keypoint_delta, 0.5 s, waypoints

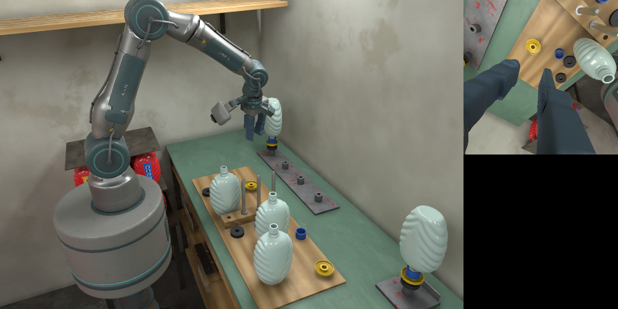R 43 573 1161, -6 98 18, -75 7 -65, 30. Base. Camera 867, -2 49 87, 100 5 0

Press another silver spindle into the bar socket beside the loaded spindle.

R457579381500508468531502454 B500500500
